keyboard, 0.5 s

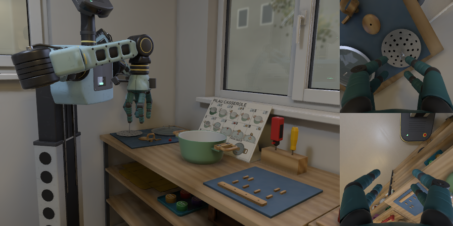R -95 157 874, 0 100 0, 17 0 98, 65, tips 19 -41 131, 19 40 131, -19 40 131, -19 -40 131. L -237 291 1758, 0 100 -1, -99 0 11, 34, tips 19 25 131, 19 -25 131, -19 -25 131, -19 25 131. Base. Camera 446, 0 16 99, 100 -1 0

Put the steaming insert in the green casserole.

R> w1 L> a10 f7 w7 q3 x1
